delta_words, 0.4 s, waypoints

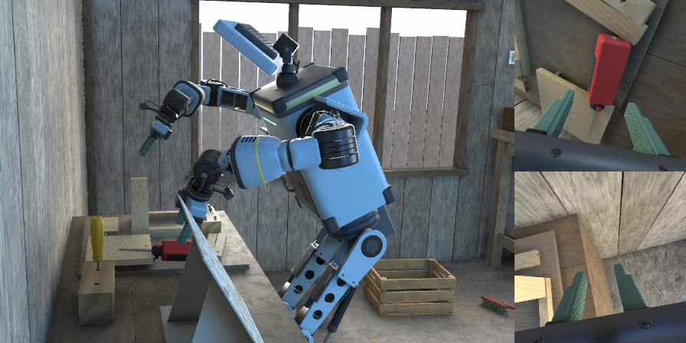R -387 396 2153, -54 83 -11, -20 0 98, 36. L -185 491 1562, -37 87 32, 18 41 -90, 66. Base. Camera 1405, 0 21 98, 100 -2 0

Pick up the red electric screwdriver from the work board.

R right 0 L left 28 down 60 away 18 tipright 2 B500500500
